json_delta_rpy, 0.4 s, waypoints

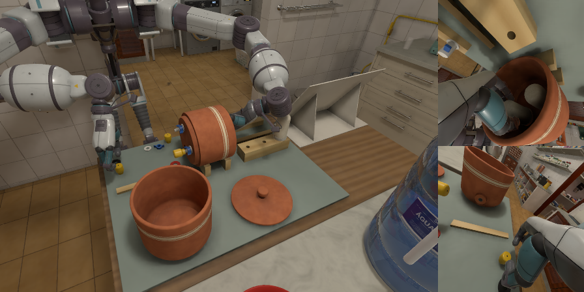R 676 -101 69, 1 0 -100, 92 -38 1, 25, tips 24 27 133, 25 90 135, 9 54 92. L 711 249 156, -14 -98 12, 61 1 79, 41, tips 22 -28 153, 30 -88 154, 6 -90 154. Base. Camera 1372 -52 656, -68 35 -64, 44 90 2

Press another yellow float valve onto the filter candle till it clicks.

{"right": {"position": {"x": 0.1, "y": 1.2, "z": -15.3}, "rotation": {"roll": 1.0, "pitch": 0.5, "yaw": -0.6}, "thumb": {"thumb_x": -0.1, "thumb_y": 0.0, "thumb_z": 0.1}, "index": {"index_x": -0.1, "index_y": -0.1, "index_z": 0.0}, "middle": {"middle_x": 0.0, "middle_y": 0.7, "middle_z": -0.7}}, "left": {"position": {"x": -0.3, "y": 2.0, "z": 0.3}, "rotation": {"roll": 0.0, "pitch": -0.1, "yaw": -0.1}, "grip": 0.22, "thumb": {"thumb_x": 0.6, "thumb_y": -25.9, "thumb_z": -7.0}, "index": {"index_x": -0.8, "index_y": 18.2, "index_z": -5.0}, "middle": {"middle_x": 0.7, "middle_y": 11.2, "middle_z": -4.0}}, "base": {"forward": -0.2, "left": 0.0, "turn_left": 0.0}}
